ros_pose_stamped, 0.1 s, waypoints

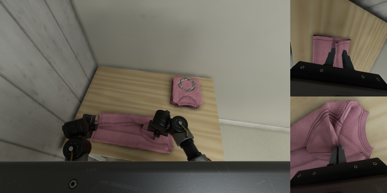R 361 -72 27, 0 0 -100, -32 -95 -1, 3. L 389 282 102, 42 3 -91, 90 -18 41, 24. Base. Head 0 58. Camera 119 0 826, 53 0 -85, 0 -100 0
right_pose: {position: {x: 0.3607, y: -0.0718, z: 0.0271}, orientation: {x: -0.987, y: 0.162, z: -0.001, w: 0.003}}
right_gripper: {position: 0.0026}
left_pose: {position: {x: 0.3894, y: 0.2818, z: 0.1019}, orientation: {x: 0.747, y: 0.629, z: 0.175, w: 0.125}}
left_gripper: {position: 0.0236}
base: {forward: 0.0000, left: 0.0000, turn_left: 0.000}
head: {pan: -0.001, tilt: 1.012}

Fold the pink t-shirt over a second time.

right_pose: {position: {x: 0.3581, y: -0.0716, z: 0.0315}, orientation: {x: -0.985, y: 0.172, z: -0.007, w: 0.018}}
right_gripper: {position: 0.0000}
left_pose: {position: {x: 0.3897, y: 0.2823, z: 0.1011}, orientation: {x: 0.747, y: 0.628, z: 0.177, w: 0.126}}
base: {forward: 0.0002, left: 0.0000, turn_left: 0.000}
head: {pan: 0.006, tilt: 1.012}
